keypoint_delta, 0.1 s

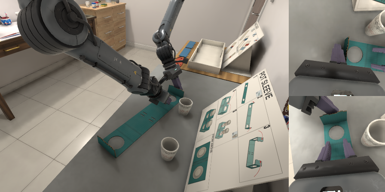R 123 484 621, 45 71 55, 77 0 -64, 40. L 210 486 716, 44 82 -37, -64 0 -77, 0. Base. Camera 513, 3 60 80, 100 -5 0

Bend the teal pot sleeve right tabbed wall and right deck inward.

R494510492500500501500500501 L496510497498500496503500503 B500500500
